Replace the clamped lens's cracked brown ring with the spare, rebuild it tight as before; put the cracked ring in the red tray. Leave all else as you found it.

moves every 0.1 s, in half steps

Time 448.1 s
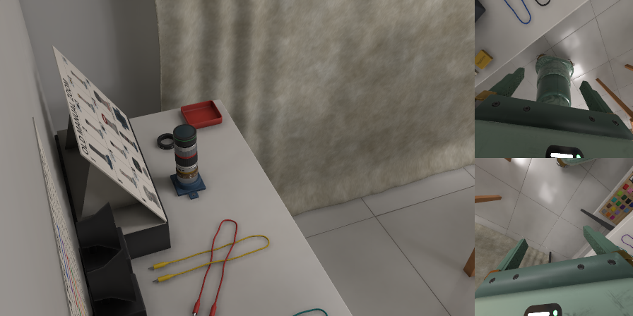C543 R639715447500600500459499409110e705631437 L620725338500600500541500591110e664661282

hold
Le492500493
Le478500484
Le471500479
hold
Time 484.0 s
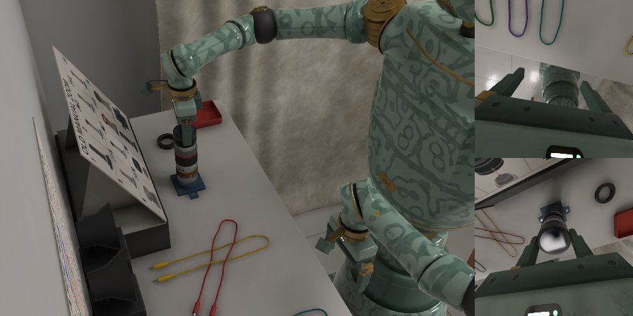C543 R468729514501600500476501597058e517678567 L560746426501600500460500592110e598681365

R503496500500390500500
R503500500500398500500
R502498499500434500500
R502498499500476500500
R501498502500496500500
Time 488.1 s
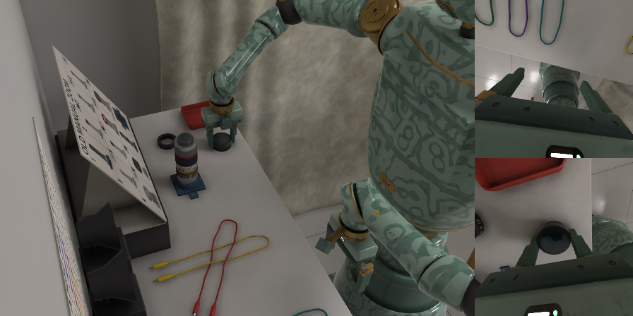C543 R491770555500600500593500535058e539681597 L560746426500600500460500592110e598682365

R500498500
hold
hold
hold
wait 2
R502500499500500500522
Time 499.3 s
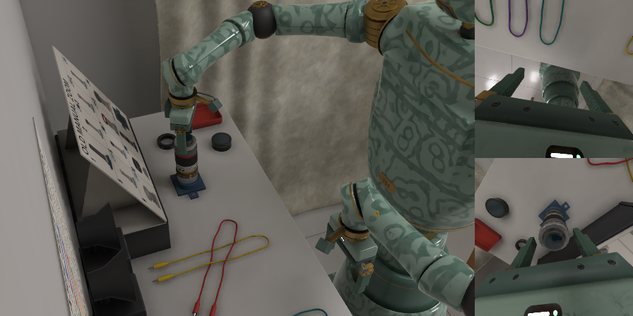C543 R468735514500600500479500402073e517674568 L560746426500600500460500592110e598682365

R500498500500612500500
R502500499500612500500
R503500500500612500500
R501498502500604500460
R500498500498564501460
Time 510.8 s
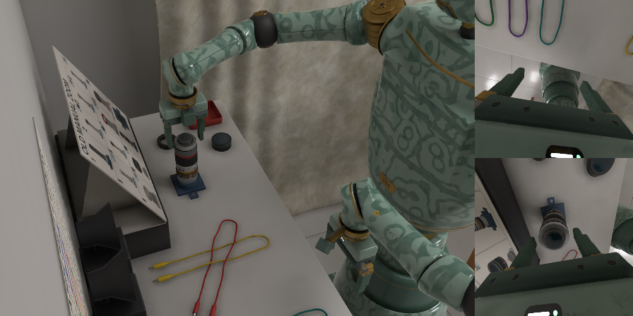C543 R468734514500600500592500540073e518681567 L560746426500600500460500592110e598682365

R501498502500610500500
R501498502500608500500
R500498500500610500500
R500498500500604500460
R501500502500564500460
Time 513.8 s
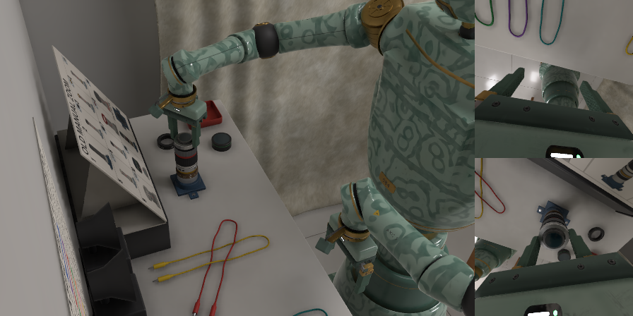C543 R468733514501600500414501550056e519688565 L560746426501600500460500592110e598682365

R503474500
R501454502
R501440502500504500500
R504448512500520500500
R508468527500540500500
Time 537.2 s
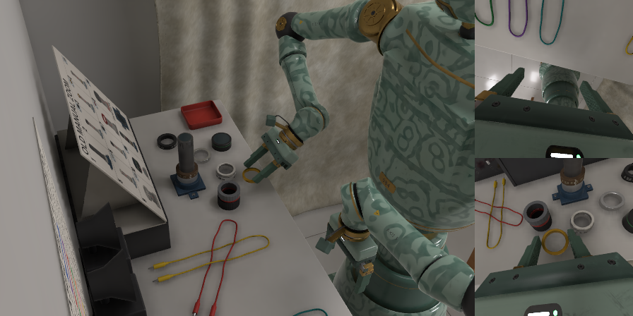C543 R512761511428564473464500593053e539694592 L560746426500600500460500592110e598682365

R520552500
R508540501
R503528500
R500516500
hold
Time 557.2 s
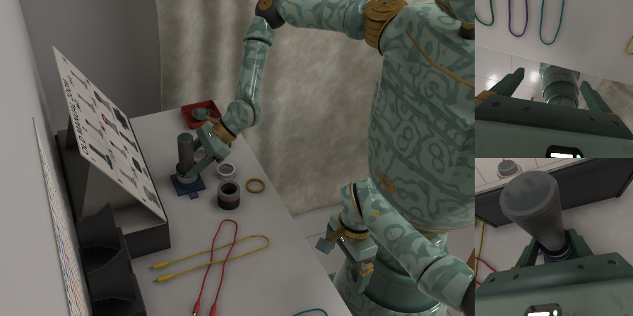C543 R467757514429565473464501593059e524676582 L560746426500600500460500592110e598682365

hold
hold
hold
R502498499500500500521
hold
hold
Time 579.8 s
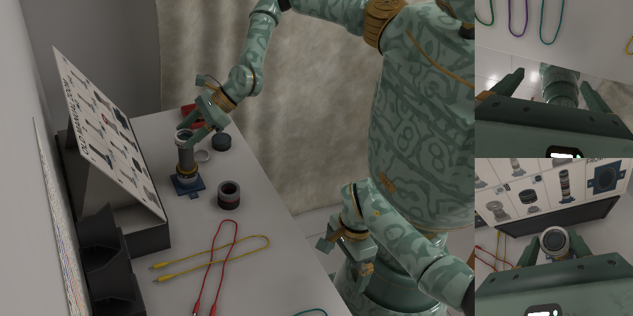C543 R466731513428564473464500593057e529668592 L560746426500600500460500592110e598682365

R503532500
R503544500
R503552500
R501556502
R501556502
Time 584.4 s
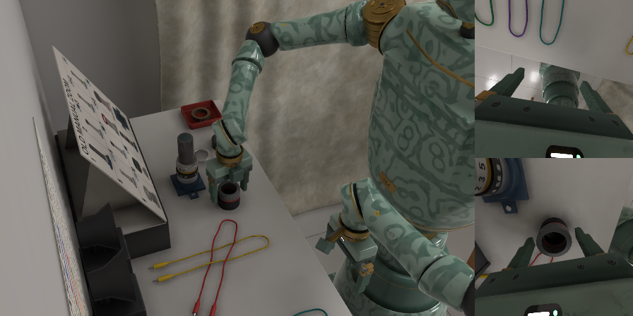C543 R497766497500600500586500551080e518685562 L560746426500600500460500592110e598682365

R500530500
R501518502
R501508502
hold
hold
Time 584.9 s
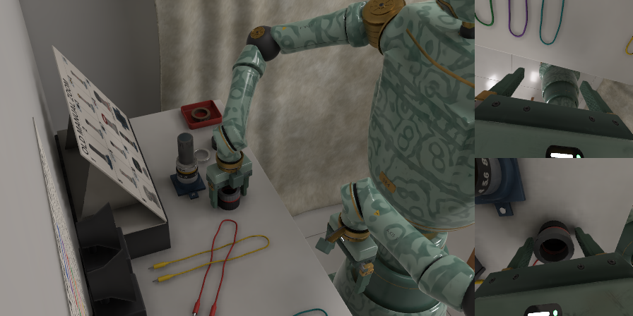C543 R497770497500600500586500551080e518688561 L560746426500600500460500592110e598682365

R502498499500500500460
R502498499500500500460
R500498500500500500460
R500500500500500500490
R500500500500500500490
R501500502500500500490
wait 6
R500500500
hold
hold
R502492499
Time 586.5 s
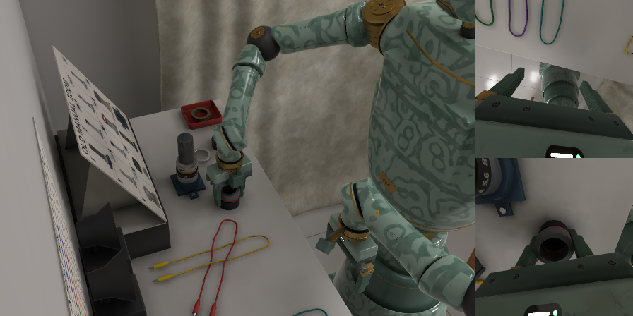C543 R497770497500600500586500551058e518688561 L560746426500600500460500592110e598682365

R500482500
R493460500
R487440503
R475424504
R468418504
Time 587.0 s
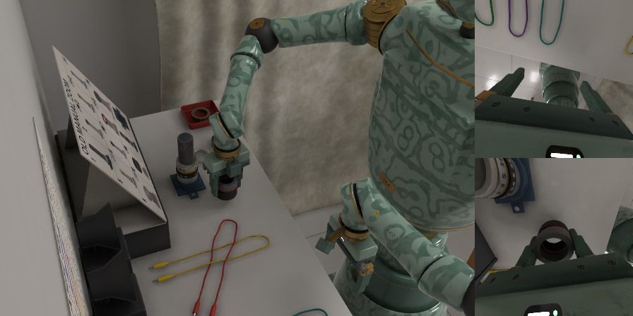C543 R494758497500600500586500551058e517682563 L560746426500600500460500592110e598682365

R459412506
R458410507
R458410507
R459412509
R460416508
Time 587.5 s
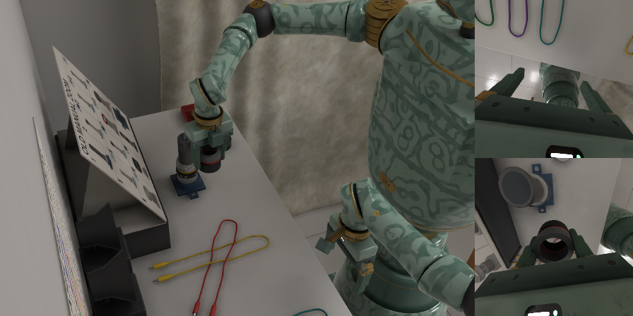C543 R483735499500600500586500551058e514671564 L560746426500600500460500592110e598682365

R465424507
R472442503
R484462502
R493482500
hold
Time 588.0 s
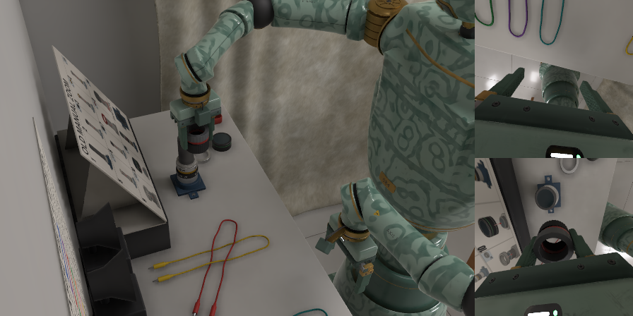C543 R477722500500600500586500551058e513664563 L560746426501600500460500592110e598682365

hold
hold
R498500507
R494500515
R486502528
R479504539
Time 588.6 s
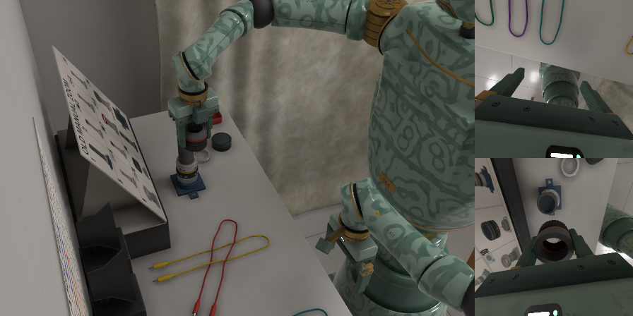C543 R475722503500600500586500551058e514665564 L560746426500600500460500592110e598682365

R474506545e507498522
R474508548
R478508540
R485510527
R493508513
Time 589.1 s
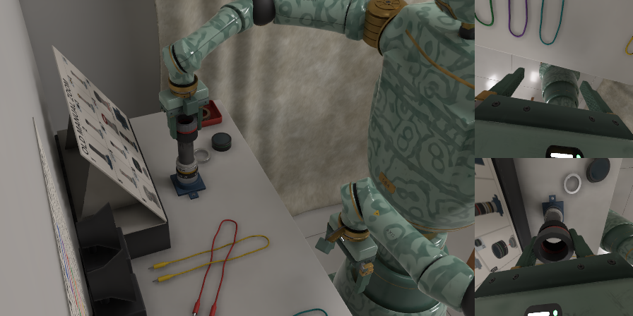C543 R469725513500600500586500551058e515666569 L560746426500600500460500592110e598682365

R496506505
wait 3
R503498500
hold
R503500500
R503504500
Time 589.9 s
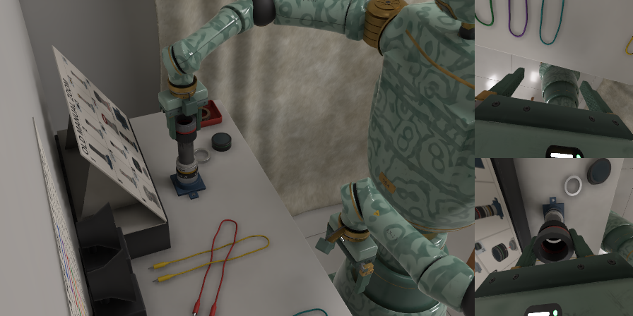C543 R468726514500600500586500551058e516666569 L560746426501600500460500592110e598682365

R502508499
R500510500
R500510500
R501510502
R501508502
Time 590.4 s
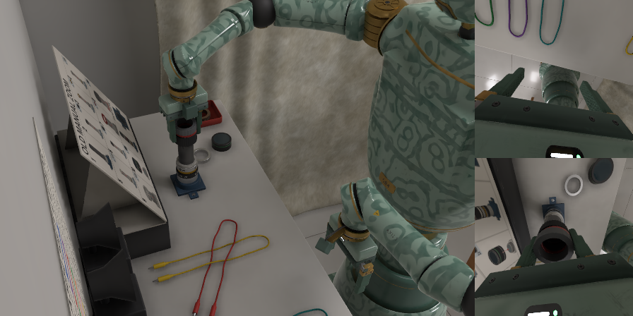C543 R468729514500600500586500551058e516668569 L560746426501600500460500592110e598682365

R501508502
R502510499
R502512499
R501510502
R501510502
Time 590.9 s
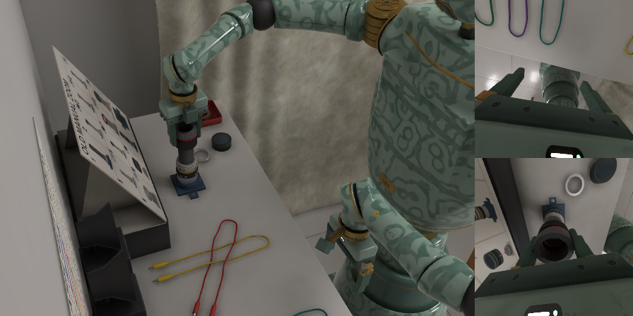C543 R468732514500600500586500551058e516669569 L560746426501600500460500592110e598682365

R501510502
R502510499
R502510499
R501510502
R501510502
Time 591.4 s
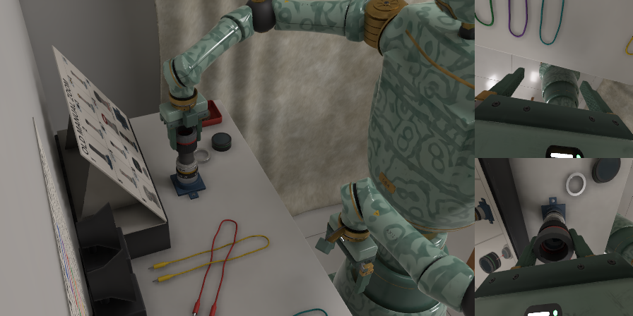C543 R468735514500600500586500551058e516671568 L560746426500600500460500592110e598682365

R501510502
R502510499
R502508499
hold
R501500502
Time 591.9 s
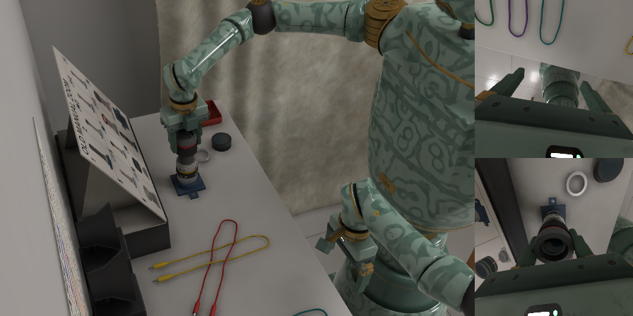C543 R468738514500600500586500551058e516672568 L560746426501600500460500592110e598682365

hold
hold
R502506499
R502512499
R501522502
R501530502
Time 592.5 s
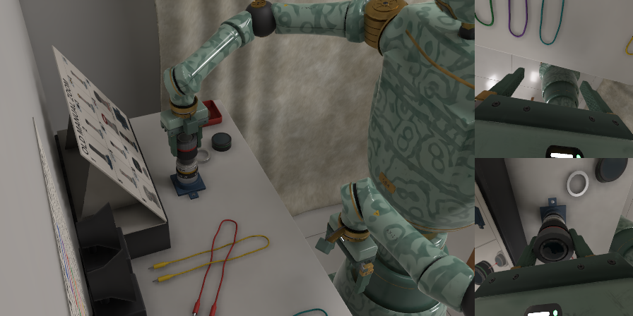C543 R468742514500600500586500551058e516673568 L560746426500600500460500592110e598682365

R502530499
R500524500
R501516502
R501508502
hold
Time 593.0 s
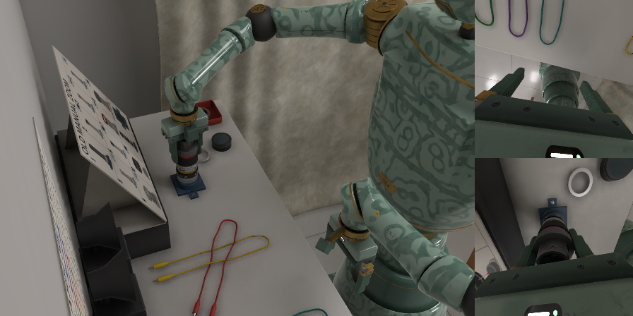C543 R468747514500600500586500551058e516676567 L560746426500600500460500592110e598682365

hold
R500500500500500500521
hold
hold
R503500500
R503494500
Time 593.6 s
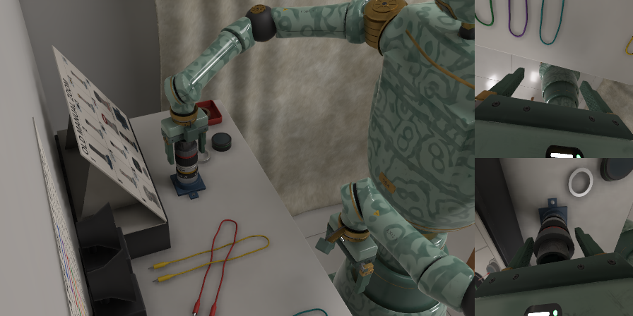C543 R468747514500600500586500551079e516676567 L560746426501600500460500592110e598682365

R501482502
R500462500
R502442499
R500432503500502500500
R496434511500506500500
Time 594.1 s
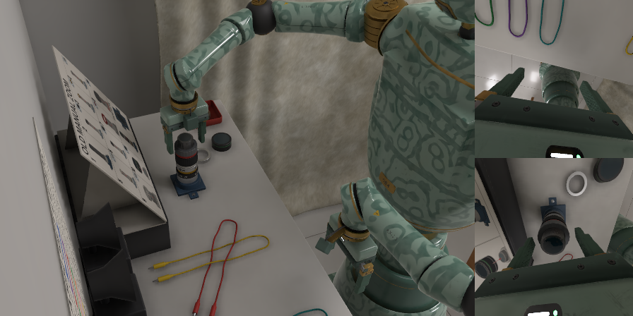C543 R468736514499600500586501551079e516671569 L560746426500600500460500592110e598682365

R491456527499514498500
R488490547499524498500
R495530559500534500500
R509560561500542500500e522514539
R522578556500544500500e524518537
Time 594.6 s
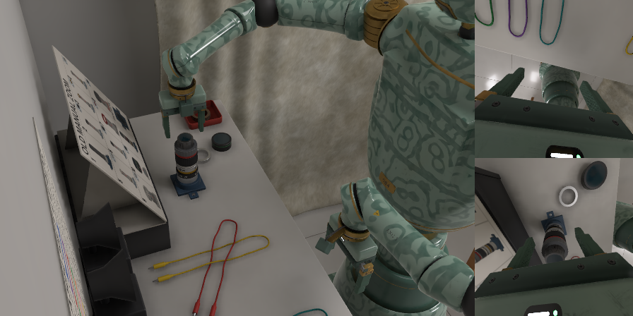C543 R467737526500600500596500528079e519670576 L560746426501600500460500592110e598682365

R528586554500544500500e524522535
R532588551500544500500
R533586550500542500500
R527572542500536500500
R520550530500524500500
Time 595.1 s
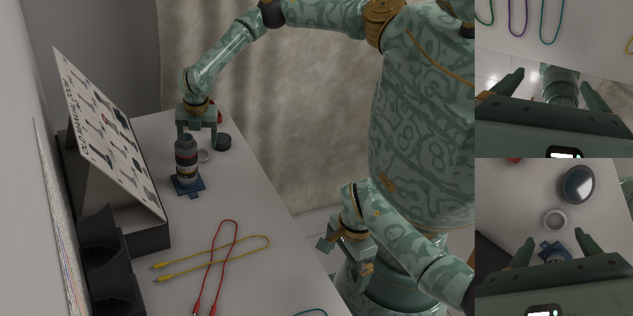C543 R475759539500600500600500490079e525677583 L560746426500600500460500592110e598682365

R512528516500514500500
R505510506
R501500502
hold
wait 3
R502498499
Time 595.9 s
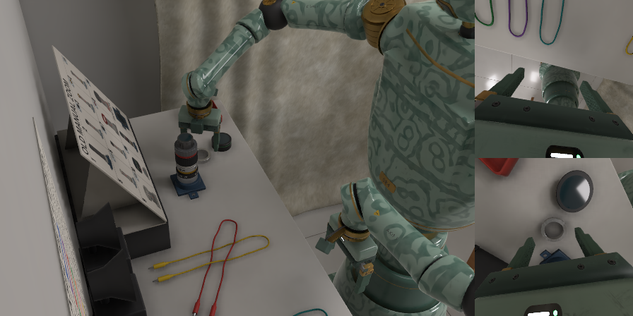C543 R476763541500600500599500484079e526678584 L560746426500600500460500592110e598682365

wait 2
R500498500
hold
R500500500
R500508500
R500518500
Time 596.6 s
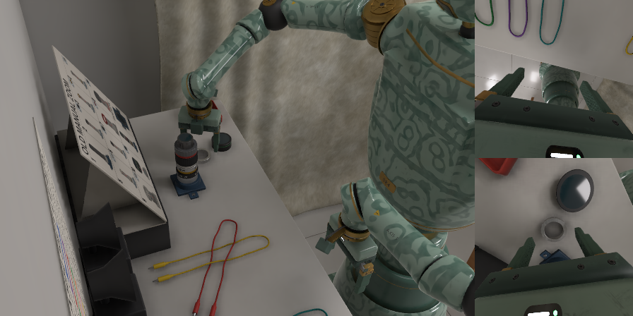C543 R476763541500600500599500484079e526678584 L560746426500600500460500592110e598682365

R500530500
R501536502
R501530502
R502520499
hold
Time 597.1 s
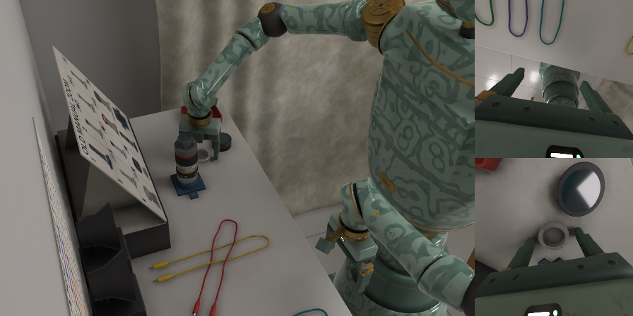C543 R476771541500600500599500484079e525682582 L560746426500600500460500592110e598682365

hold
R501498502
R501500502501500502460
R501500502501500502460
R500500500500500500460
R500498500500500500490
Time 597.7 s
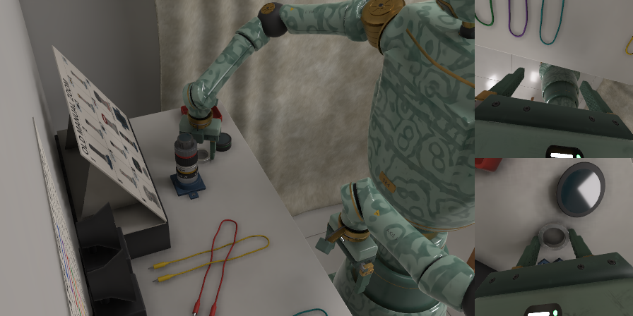C543 R476771541500600500599500484056e526682582 L560746426500600500460500592110e598682365

R500498500500500500490
R501498502500500500490
hold
hold
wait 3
R500490500
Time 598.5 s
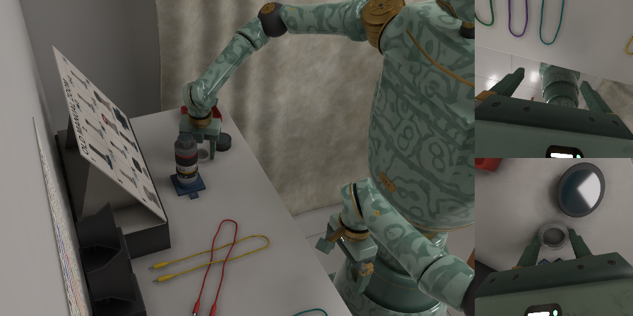C543 R476771541500600500599500484056e526682582 L560746426500600500460500592110e598682365

R502478499500498500500
R504462499500484500500
R507450500500464500500
R510444500500440500500
R514444499499418498500
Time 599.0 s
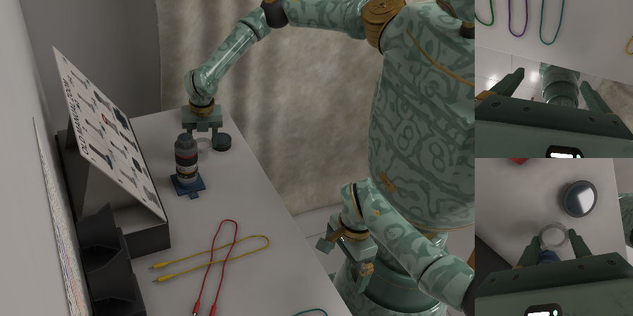C543 R478760541499600500599501517056e527677586 L560746426500600500460500592110e598682365

R517444499499406498500
R518444501502402499500
R516444498500400500500e509476518
R512444493500400500500e504476512
R506448488502402499500
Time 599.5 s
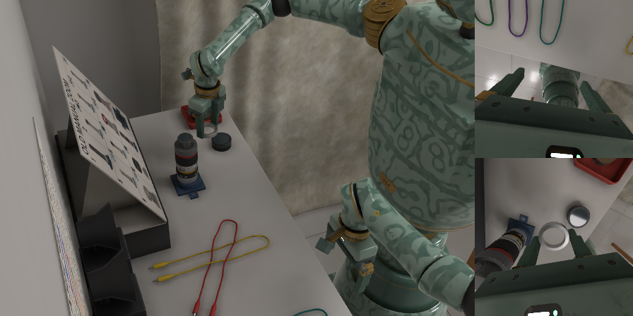C543 R481746541499600500555501583056e530671591 L560746426501600500460500592110e598682365

R497448480502400499500
R492450473500400497500
R488450471499402498500
R488452471500402500500
R487452470500400500500
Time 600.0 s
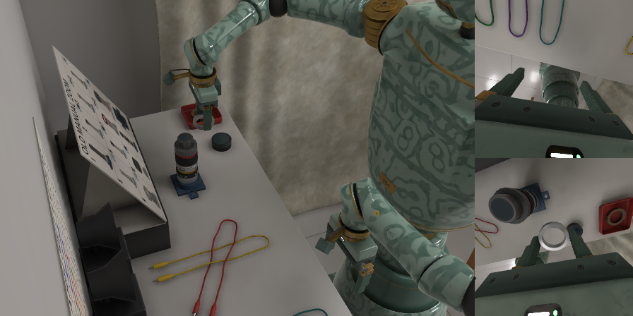C543 R479732533500600500459500591056e527670588 L560746426500600500460500592110e598682365

R488454471500406500500
R488458474500414500500
R491468482500434500500
R495478486500458500500
R498488494500480500500e496492495
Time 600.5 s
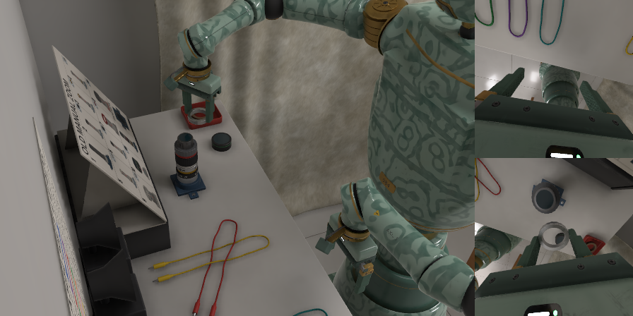C543 R476724528500600500414500552056e523669584 L560746426500600500460500592110e598682365

Re499494498
hold
hold
R498500494
R493502488
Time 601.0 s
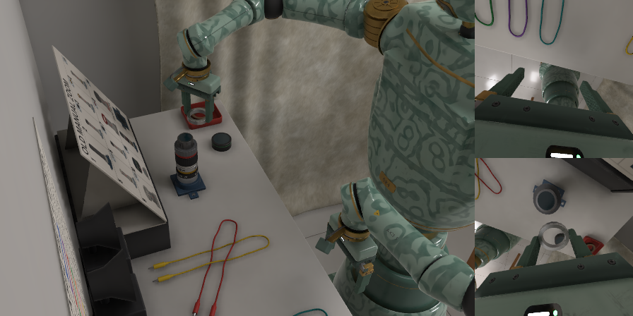C543 R476724527500600500414500551056e523668583 L560746426501600500460500592110e598682365

R485502474
R479504463
R476506455
R473508455
R478510464
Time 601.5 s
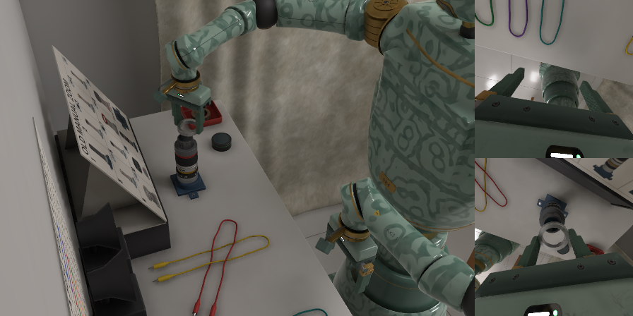C543 R470725517501600500414501551056e518670573 L560746426500600500460500592110e598682365

R485510474
R492508486
R498506494
hold
hold
hold
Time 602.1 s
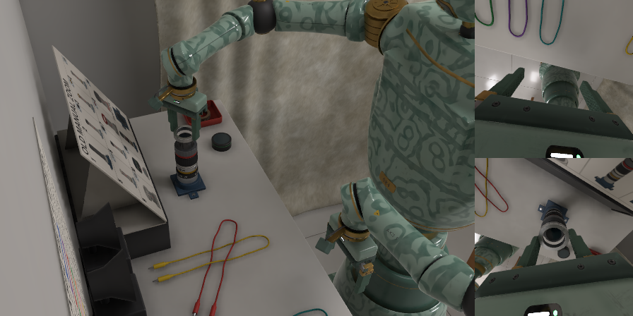C543 R468727514500600500414500551056e516671569 L560746426500600500460500592110e598682365

R501500502
R501504502
R501506502
R500508500
R500510500
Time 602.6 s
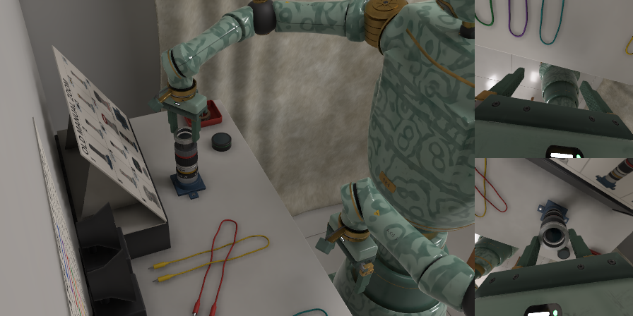C543 R468729514500600500414500551056e516672569 L560746426500600500460500592110e598682365

R503510500
R503510500
R500510500
R500512500
R500510500
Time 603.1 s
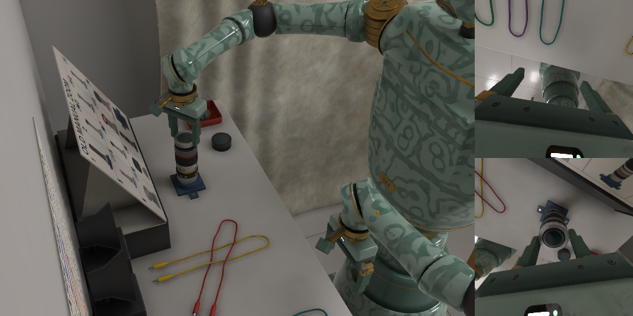C543 R468732514500600500414500551056e517674568 L560746426500600500460500592110e598682365

R501510502
R503510500
R502510499
R500510500
R501498502
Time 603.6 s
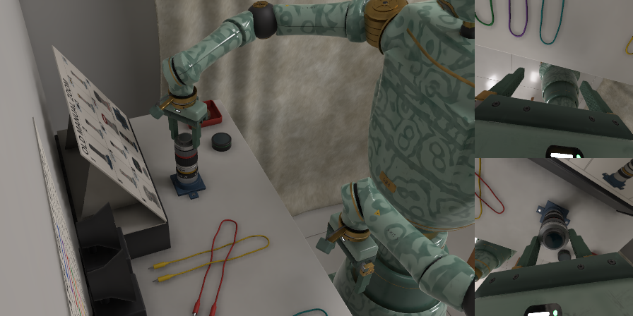C543 R468734514500600500414500551056e517675568 L560746426500600500460500592110e598682365

hold
hold
hold
hold
hold
R500500500500518500500
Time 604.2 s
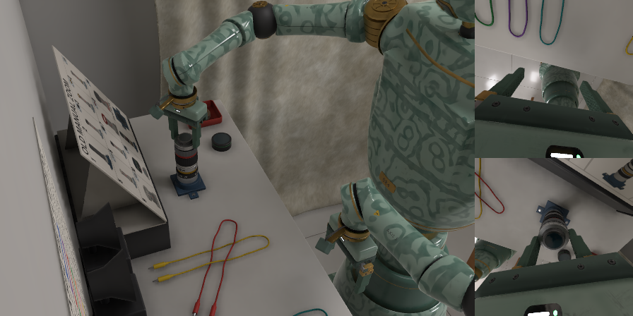C543 R468734514500600500414500551056e517675568 L560746426500600500460500592110e598682365

R502500499500540500500
R502500499500572500500
R502500499500596500500
R502500499500608500500
R502500499500612500500
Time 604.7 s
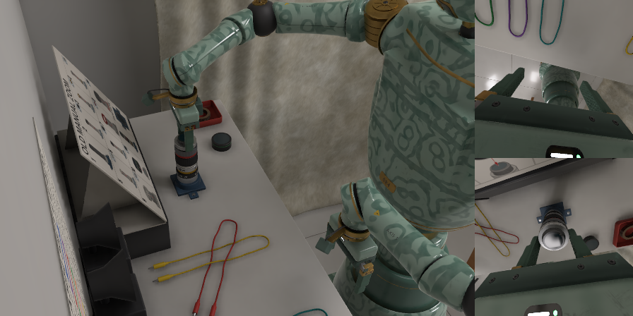C543 R468734514500600500465500594056e516673568 L560746426500600500460500592110e598682365

R502500499500612500500
R502500499500612500500
R500500500500614500500e497482500
R500500500500612500500
R500500500500612500500
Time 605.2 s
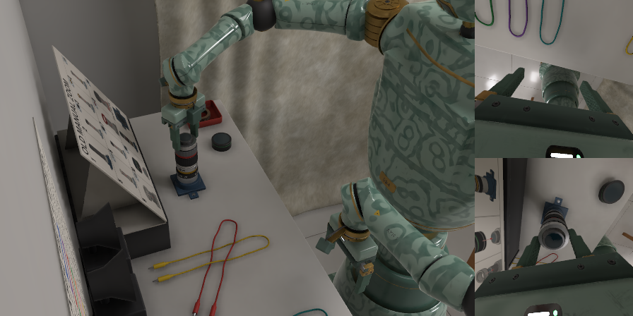C543 R468734514500600500570500571056e516669568 L560746426500600500460500592110e598682365

R500500500500612500500
R500500500500612500500
R500500500500612500500
R500500500500612500500
R500500500500612500500e498480497
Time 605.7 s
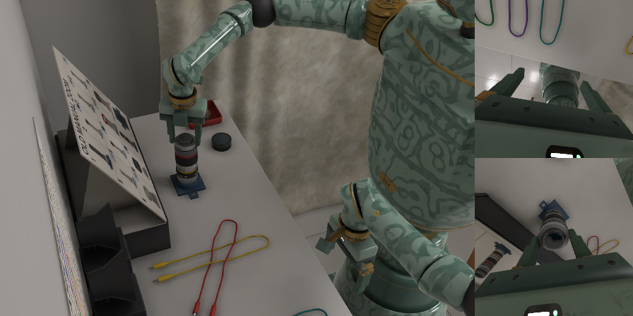C543 R468734514500600500599500486056e515667568 L560746426500600500460500592110e598682365

R500500500500612500500
R500498500501612502500
R500498500500612500500
R500498500500612500500
R501498502501612502500
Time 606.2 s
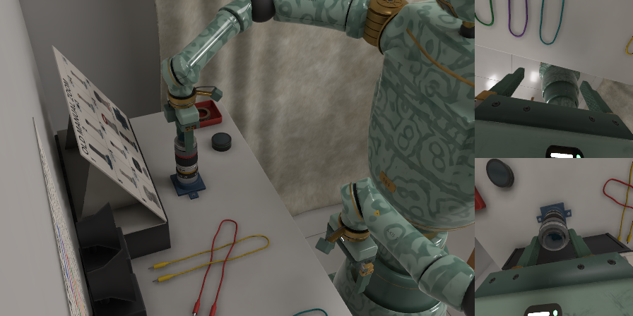C543 R468734514500600500530500404056e515663567 L560746426501600500460500592110e598682365

R501496502501612502500
R503496500500610500500e498478497
R503496500500612500500
R503496500500612500500
R502496499500612500500
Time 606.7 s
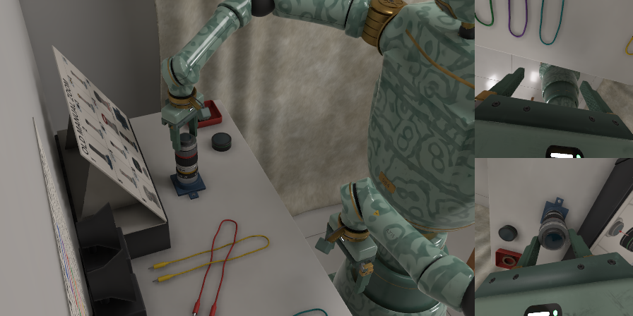C543 R468734514500600500442500419056e514658566 L560746426501600500460500592110e598682365

R502494499500612500500
R502494499500604500500
R502494499500566500500
R502494499500524500500
R502494499500504500500
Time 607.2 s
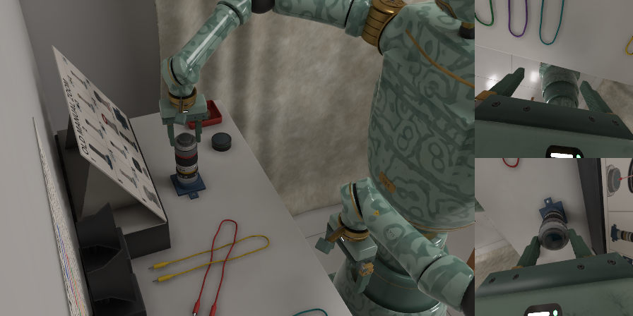C543 R468734514500600500403500476056e514656566 L560746426501600500460500592110e598682365

hold
R502498499
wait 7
R502498499500496500517
R502496499500482500500
R502496499500462500500
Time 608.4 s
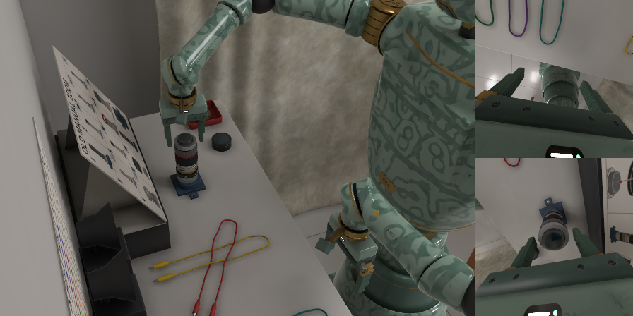C543 R468734514500600500404500471073e514656565 L560746426500600500460500592110e598682365

R501498502500430500500
R501500502500404500500
R501500502500390500500
R501500502500388500500
R501500502502388499500
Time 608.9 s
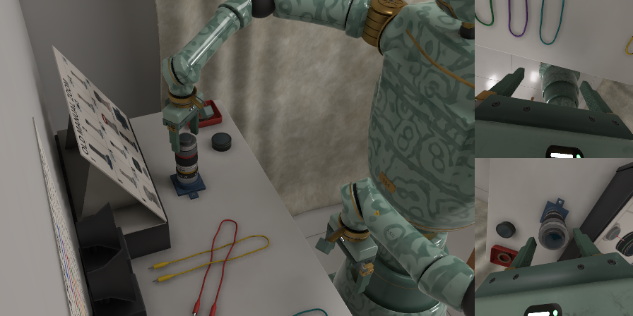C543 R468734514500600500458500409073e515660567 L560746426500600500460500592110e598682365

R500500500502388499500
R500498500500388500500e501510502
R500500500500390500500
R502500499500388500500
R502500499500388500500
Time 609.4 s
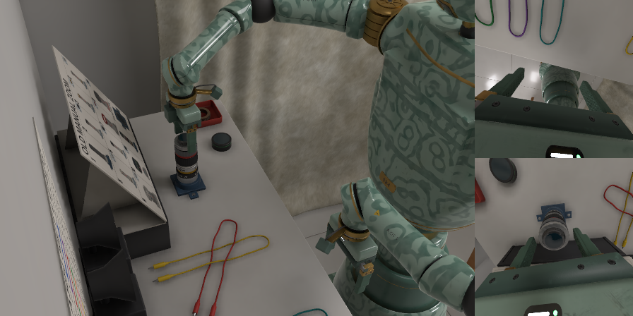C543 R468734514500600500547500412073e515664567 L560746426500600500460500592110e598682365

R500500500500388500500
R501500502500388500500
R501500502500388500500e502508503
R500498500500388500500
R500498500500388500500
